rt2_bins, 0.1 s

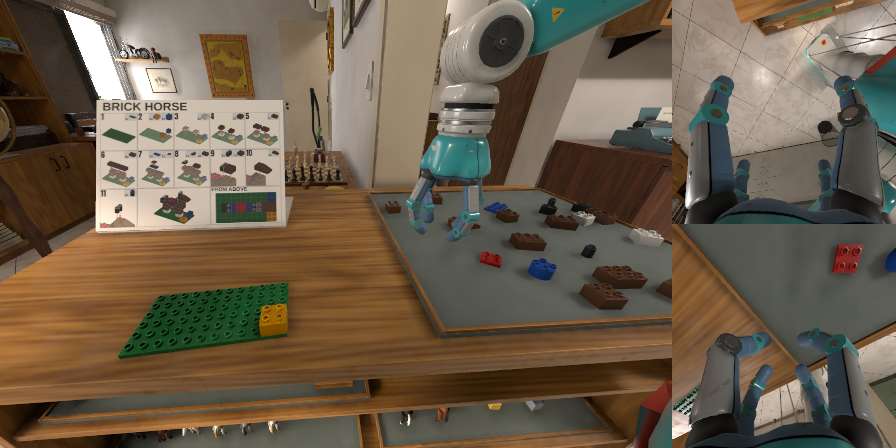R 320 -363 932, -1 2 -100, -92 38 1, 43, tips 0 -28 123, 28 0 123, 0 28 123, -29 0 123. L 305 326 1307, -1 0 -100, 0 -100 0, 126, tips 0 73 123, 73 0 123, 0 -73 123, -73 0 123. Base. Head -35 28. Camera 151 -53 1098, 72 -51 -46, -58 -82 0

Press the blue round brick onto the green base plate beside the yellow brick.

0 121 110 128 129 128 131 168 128 128 128 128 128 128 128 128 128 128 128 128 128 128 128 128 128 128 0 128 128 128 128 128 128 128 128 128 128 128 128 128 128 128 128 128
